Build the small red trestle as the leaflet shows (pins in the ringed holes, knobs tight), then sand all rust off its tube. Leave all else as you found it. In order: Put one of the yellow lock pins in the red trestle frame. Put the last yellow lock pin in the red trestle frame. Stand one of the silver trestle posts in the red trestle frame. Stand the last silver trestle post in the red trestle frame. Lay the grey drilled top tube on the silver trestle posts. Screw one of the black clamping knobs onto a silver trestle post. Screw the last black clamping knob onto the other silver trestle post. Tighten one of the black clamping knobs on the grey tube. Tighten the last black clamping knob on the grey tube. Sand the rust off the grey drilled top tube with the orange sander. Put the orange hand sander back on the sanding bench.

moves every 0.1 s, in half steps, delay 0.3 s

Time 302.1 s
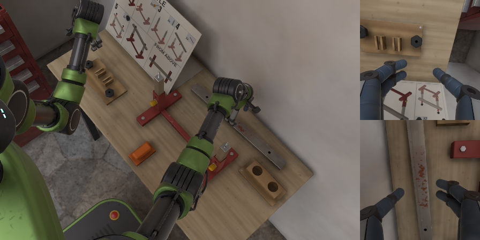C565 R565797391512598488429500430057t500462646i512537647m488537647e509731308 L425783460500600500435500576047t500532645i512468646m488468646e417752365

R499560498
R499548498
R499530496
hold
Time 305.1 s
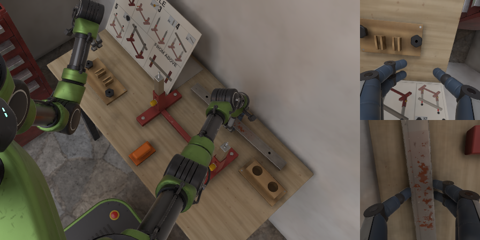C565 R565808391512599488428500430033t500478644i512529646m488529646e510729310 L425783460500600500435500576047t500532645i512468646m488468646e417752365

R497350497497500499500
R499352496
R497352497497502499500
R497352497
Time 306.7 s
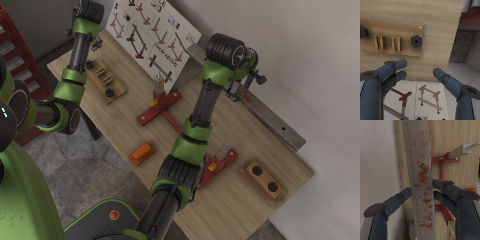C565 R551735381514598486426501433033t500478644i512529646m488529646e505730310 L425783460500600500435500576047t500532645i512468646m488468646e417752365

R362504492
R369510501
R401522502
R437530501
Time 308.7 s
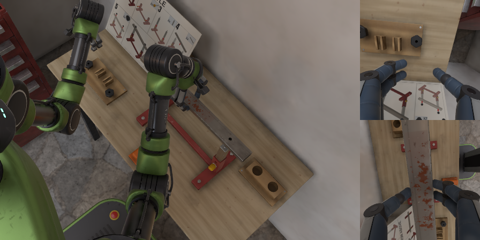C565 R518742377514598484424500435033t500478644i512528647m488529646e488738305 L425783460500600500435500576047t500532645i512468646m488468646e417752365

R497504499
R496502501
R494498502
R494500502
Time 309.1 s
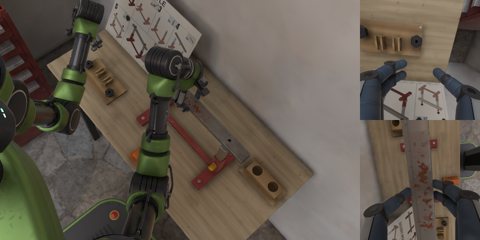C565 R518743377513598485424500435033t500478644i512528647m488529646e488739305 L425783460500600500435500576047t500532645i512468646m488468646e417752365

R494500502
R494500502
R494500502
R496500501
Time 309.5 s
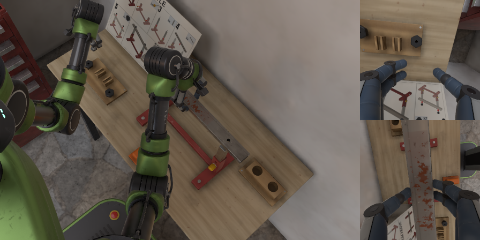C565 R517744378513598485424500435033t500478644i512528647m488529646e488739305 L425783460500600500435500576047t500532645i512468646m488468646e417752365

R496502501
hold
R497498499
R497500497
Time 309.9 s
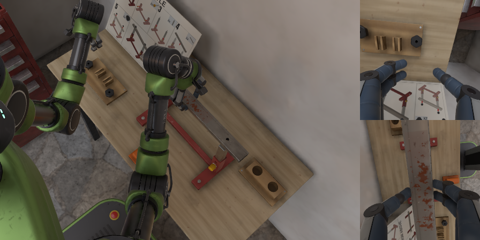C565 R516744379513598485424500435033t500478644i512528647m488528646e487739305 L425783460500600500435500576047t500532645i512468646m488468646e417752365

R499502496
R502504495
R504506492
R504508492
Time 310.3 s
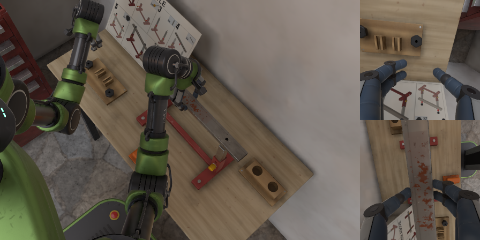C565 R516745379513598485424500435033t500478645i512528647m488528646e487739305 L425783460500600500435500576047t500532645i512468646m488468646e417752365

R502508493
R500508494
R501510496
R501510496
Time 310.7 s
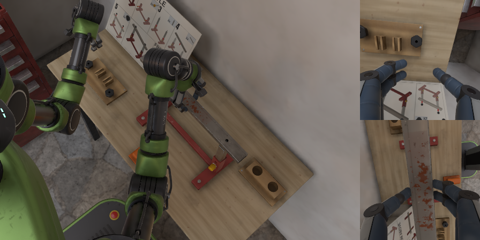C565 R517747379513598485424500435033t500478645i512528647m488528646e487740304 L425783460500600500435500576047t500532645i512468646m488468646e417752365

R501510496
R499510496
R499510496
R499510498
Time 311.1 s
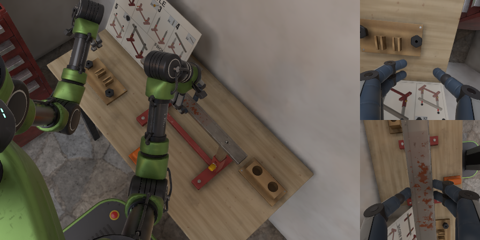C565 R517749378513598485424500435033t500478645i512528647m488528646e487741302 L425783460500600500435500576047t500532645i512468646m488468646e417752365

R499510498
R499510498
R499508496
hold
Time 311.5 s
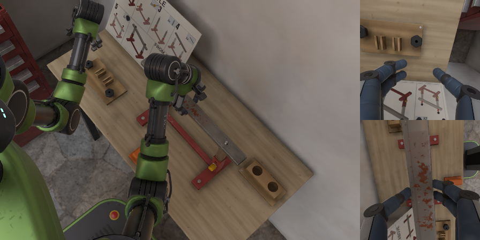C565 R517752378513598485424500435033t500478645i512528647m488528646e487741302 L425783460500600500435500576047t500532645i512468646m488468646e417752365

R499500496
hold
hold
L494510489
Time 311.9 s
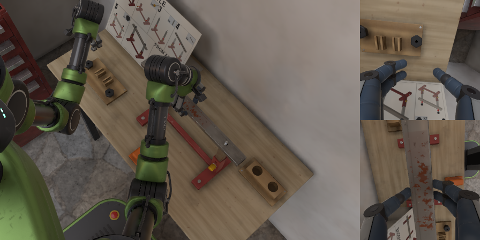C565 R517753378513598485424500435033t500478645i512528647m488528646e487742301 L425783460500600500435500576047t500532645i512468646m488468646e417752365

L489526480
Rt500525490i500475491m500476492 L479548465
L474564456
L473578452
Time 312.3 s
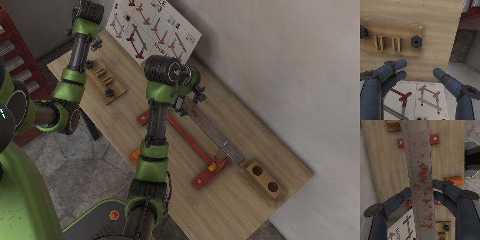C565 R517753379513598485424500435033t500478644i512528646m488528646e487742301 L424785459500600500435500576047t500532645i512468646m488468646e417753364

L477582457
L483580470
L490572482
L495562491
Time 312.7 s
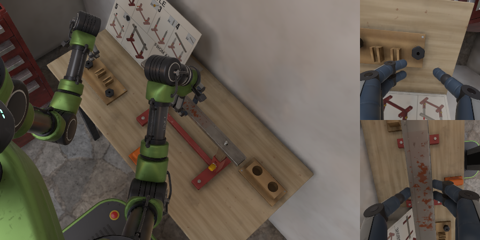C565 R517753378513598485424500435033t500477645i512528646m488528646e487742301 L421796453500600500435500576047t500532645i512468646m488468646e414755356

L499550496
L501532496
hold
hold
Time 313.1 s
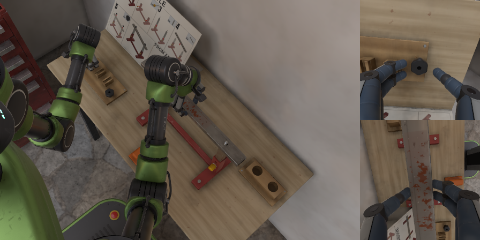C565 R517753378513598485424500435033t500477645i512528646m488528646e487742301 L419806451500600500435500576047t500532645i512468646m488468646e413756353

L499500498
hold
hold
R499494498
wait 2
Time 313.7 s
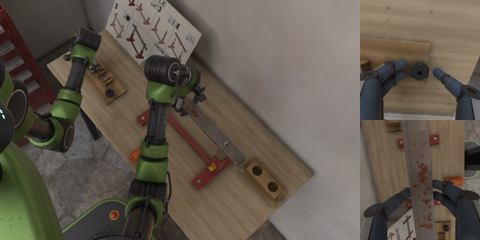C565 R517753378513598485424500435033t500477645i512528646m488528646e487742301 L419809451500600500435500576047t500532645i512468646m488468646e413756353

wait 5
Rt500525490i500477492m500478493
R499498496t500512496i500489497m500489497 Lt500496500i500504500m500505500
Rt500499500i500500501m500500501
Rt500498500i500502500m500502500 Lt500496500
Rt500498500i500503500m500503500 Lt500496500i500504500m500504500
Rt500497500i500504500m500504500 Lt500496500m500504500
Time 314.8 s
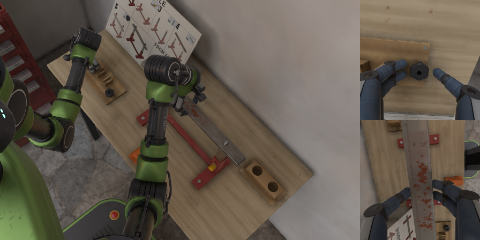C565 R517753379513598485424500435034t500476645i512528646m488528646e487742301 L419809451500600500435500576043t500531645i512470646m488470646e413756352

Rt500490500i500507500m500507500 Lt500496500i500504500m500504500
Ri500504500m500505500 Lt500496501i500504501m500504501
Rm500501500 Lt500496501i500504501m500504501
Lt500496500i500504500m500505500
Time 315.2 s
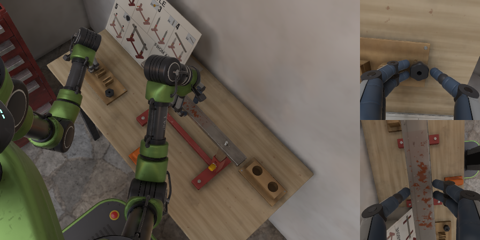C565 R517753378513598485424500435042t500472645i512532647m488532646e487742301 L419809451500600500435500576034t500526645i512474646m488475646e413756353

Rm500499500 Lt500499499i500501499m500502499
Lt500493498i500505499m500506498
Lt500487495i500509497m500510496
Lt500484494i500512496m500512496
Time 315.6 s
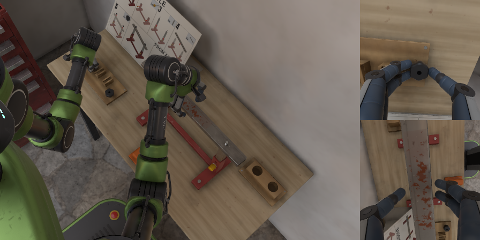C565 R517753378513598485424500435053t500464645i512535647m488535646e487742301 L419809451500600500435500576029t500523646i512477647m488478647e413756353

Lm500512496
Lt500486495
hold
hold
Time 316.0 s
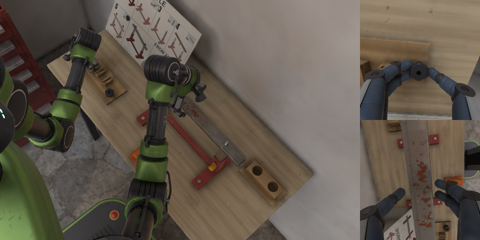C565 R517753379513598485424500435053t500464645i512535647m488535646e487742301 L419809451500600500435500576026t500521645i512478646m488479646e413756353

hold
R501492497e501492502 L501490497e501492504
R501480497e501480502 L501480497e501480504
R501464497e501464502 L501464497e501464504
R499448496e501450502 L499448496e501452504
R499434496e502440506 L499434496e501444504
R499428496e502436506 L499428496e501440504
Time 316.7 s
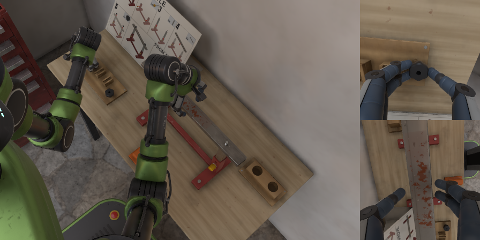C565 R517751379513598485424500435053t500464645i512535647m488535646e487740301 L420806451500600500435500576026t500521645i512478646m488479646e413754353

R499428496e502436506 L499426498e502438506
R501434497e501436504 L499432498e502438506
R501436497e501438504 L499434498e502438506
R501438497e501438502 L499438496e501440504
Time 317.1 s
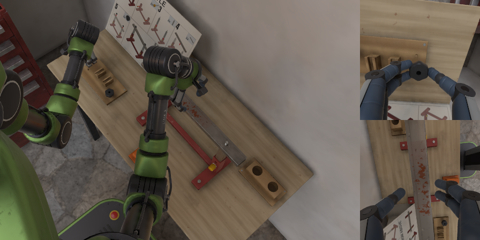C565 R517741378513598485424500435053t500464645i512535647m488535646e487730302 L419796451500600500435500576026t500521645i512478646m488479646e413746353

R499442496e501440502 L501440496e501440504
R499442496e500440500 L501440496e501440504
R499440496e501440502 L501438497e501440504
R499440496e501440502 L499438498e502440506
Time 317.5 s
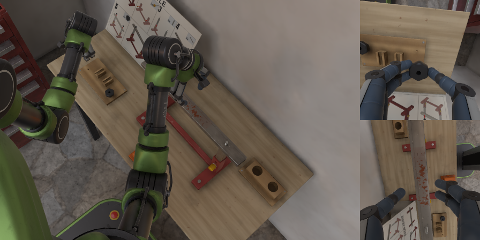C565 R517731379513598485424500435053t500464645i512535647m488535646e487721302 L419787451500600500435500576026t500521645i512478646m488479646e413736353

R499442496e501440502 L499440498e502440506
R501440496e501440502 L499440498e501440504
R501440496e501440502 L499440496e501440504
R501440496e501440502 L499440496e501440504
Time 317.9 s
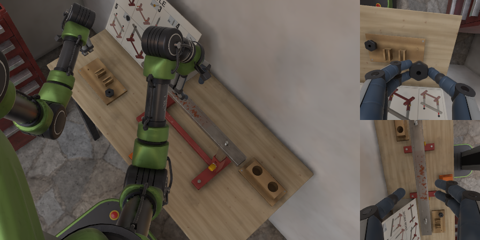C565 R517722379513598485424500435053t500464645i512535647m488535646e487712302 L419778451500600500435500576026t500521645i512478646m488479646e413727353

R499446496e502442499 L501446496e501440504
R499458496e501448497 L501458496e501446504
L501474497
hold
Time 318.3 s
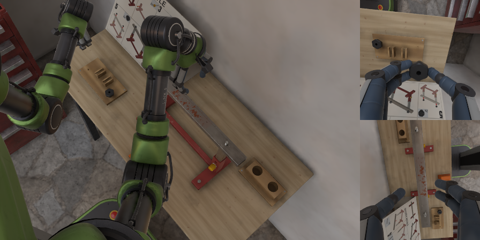C565 R517713378513598485424500435053t500464645i512535647m488535646e487703302 L419769451500600500435500576026t500521645i512478646m488479646e413718353

hold
hold
hold
L499496496
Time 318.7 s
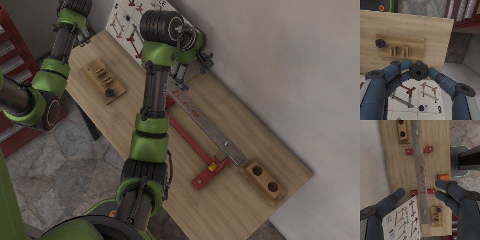C565 R517711378513598485424500435053t500464645i512535647m488535646e487699301 L420766451500600500435500576026t500521645i512478646m488479646e413714353

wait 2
B494503500
B481508500
B467514501
B456519501
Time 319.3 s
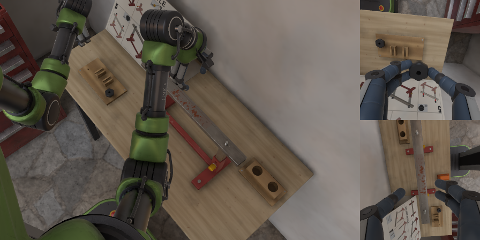C565 R517710378513598485424500435053t500464645i512535647m488535646e486699301 L419766451500600500435500576026t500521645i512478646m488479646e413714352

B448523502
B444524501
B446523501
B453520501
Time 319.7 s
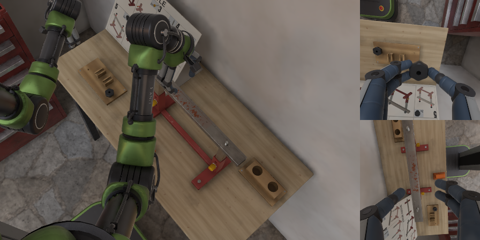C565 R502711374513598485424500435053t500464645i512535647m488535646e468700295 L405766446500600500435500576026t500521645i512478646m488479646e395714346

B464516501
B477510501
hold
hold
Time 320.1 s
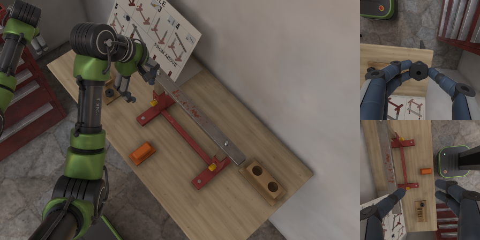C565 R477710367514598485424501435053t500464645i512535647m488535646e448699289 L380766439501600501435500576026t500521645i512478646m488479646e374714340

R509502501
hold
Lt500487496i500513496m500513496
hold
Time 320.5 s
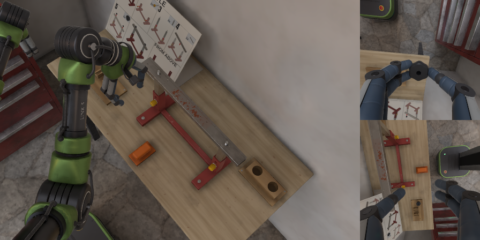C565 R475710366513598485424500435053t500464645i512535647m488535646e446699289 L377766438500600500435500576026t500521645i512478646m488479646e372714340

hold
hold
hold
hold
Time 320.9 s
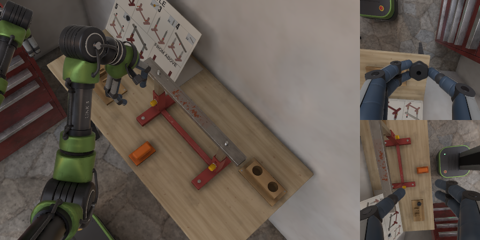C565 R475710366513598485424500435053t500464645i512535647m488535646e446699289 L377766438500600500435500576026t500521645i512478646m488479646e372714339

hold
hold
hold
hold
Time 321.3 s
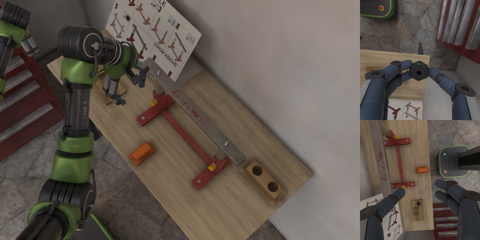C565 R475711367513598485424500435053t500464645i512535647m488535646e446699289 L377766438500600500435500576026t500522645i512478646m488479646e372714340

R516502486502502499500 L517490488
R537508472503506501500 L538484476
R568514453503512501500 L571472461
R592520436505516502500 L594462447500502500500
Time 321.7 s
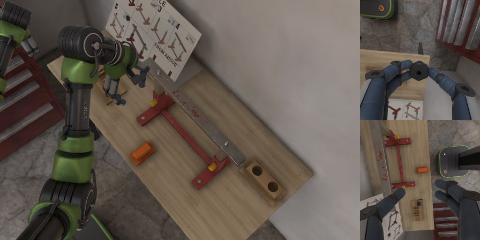C565 R475710366513598485424500435053t500464645i512535647m488535646e446699289 L377766438500600500435500576026t500522645i512478646m488479646e372714339

R611522424505518502500 L614454438500512500500
R619526417507520502500 L622450431500522500500
R623526415507520502500 L627450427498536501500
R625528415507522502500 L628448429498544501500
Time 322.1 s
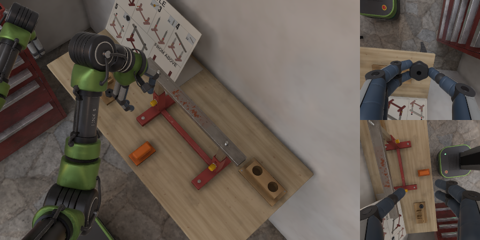C565 R485713360511598486420501439053t500464645i512535647m488535646e450703283 L387762433500600501435499576026t500522645i512478646m488479646e373715336

R625528415505522502500 L628448429497550499500
R625526415505522502500 L630448428497552499500
R625528415505522502500 L630450428497552499500
R627528414507522502500 L630448428499554498500
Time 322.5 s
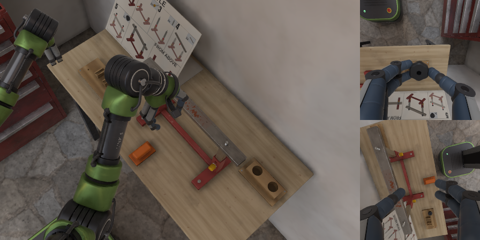C565 R504717348508599489414501449053t500464645i512535647m488535646e457706275 L407755422499600501450499586026t500522645i512478646m488479646e375715332

R627528414507522502500 L630448428499554498500
R627528414507520502500 L629448426499554498500
R624526413507520502500 L629450426497552499500
R625526415507520502500 L630450428497552499500
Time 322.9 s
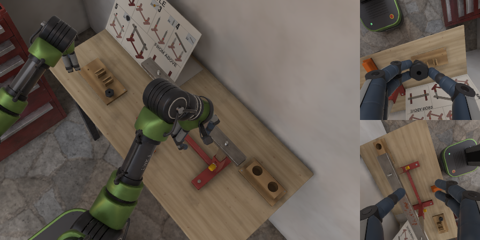C565 R523721335505599491409501459053t500464645i512535647m488535646e463707268 L427747411499600500475500597026t500522645i512478646m488479646e378715330

R625526415507522502500 L632452429497554499500
R625528415507522502500 L631458427498554501500
R625528415507522502500 L633466425500554500500
R625526415507522502500 L633474425499552498500
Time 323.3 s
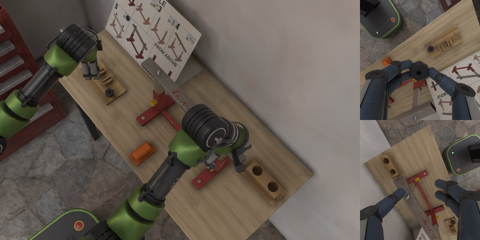C565 R542726322503600494405501469053t500464645i512535647m488535646e470707264 L447740400499600500503500600026t500522645i512478646m488479646e385714332

R619526417506520500500 L635482424499552498500
R613522423506520500500 L635488424497552499500
R592520435504516501500 L635492424497554499500
R570514451504512501500 L634496422497554499500
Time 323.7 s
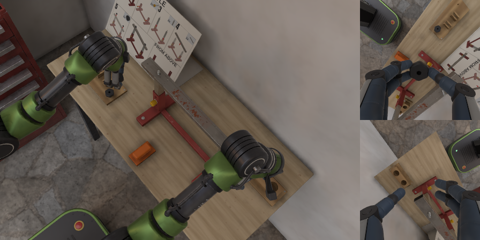C565 R562730309500600497402500481053t500464645i512535647m488535646e479704261 L467735389499600500531501595026t500522645i512478646m488479646e394711333

R540508469502508499500 L633496425499554498500
R520502485 L633496425499552498500
L633496425499552498500
L633496425499552498500
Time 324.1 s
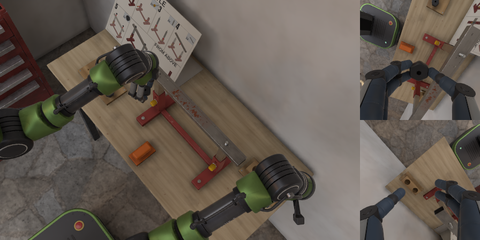C565 R576734300499600500401499489053t500464645i512535647m488535646e485701259 L488734377498600499557502582026t500522645i512478646m488479646e405707333

L633496425499552498500
L633496425497552499500
L633496425497548499500
L633496425497540499500
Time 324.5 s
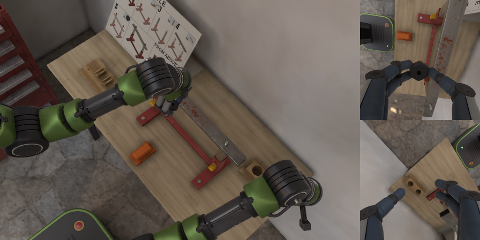C565 R578734298500600500400500490053t500464645i512535647m488535646e486701258 L509733366498600500577502563026t500522645i512478646m488479646e418701332

L628500429499526496500
L617508434
L586522449
L553532469
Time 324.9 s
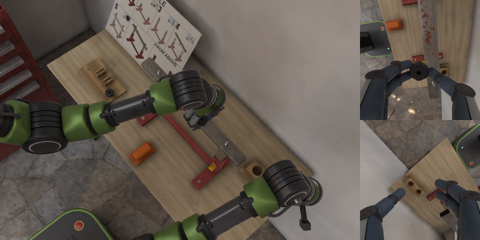C565 R578734298500600500400500490053t500464645i512535647m488535646e486701258 L530733354497600499591503542026t500522645i512478646m488479646e433689330

L523528486
hold
hold
hold
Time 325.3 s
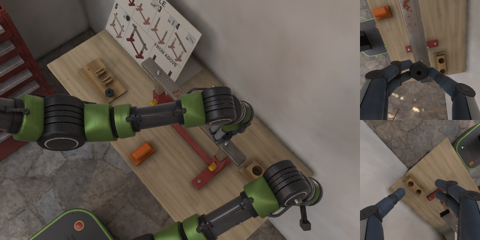C565 R578734298500600500400500490053t500464645i512535647m488535646e486701258 L544737346498600499592502539026t500522645i512478646m488479646e443678328

hold
hold
hold
hold
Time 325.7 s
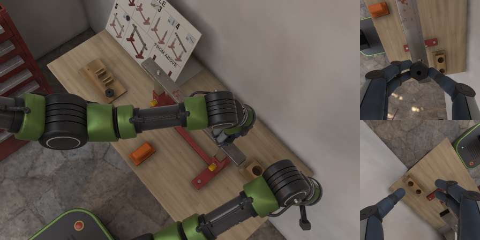C565 R578734298500600500400500490053t500464645i512535647m488535646e486701258 L545738346498600499592502539026t500522645i512478646m488479646e443678328

R494496502
L492496503
R492496503
hold
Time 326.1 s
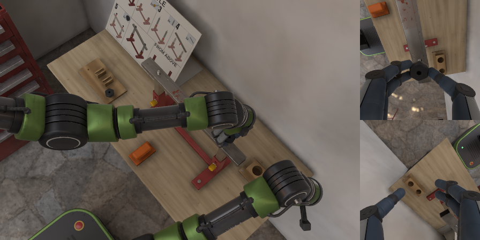C565 R578734298500600500400500490053t500464645i512535647m488535646e486701258 L545738345498600499592502539026t500522645i512478646m488479646e443678328

hold
hold
hold
L496502499
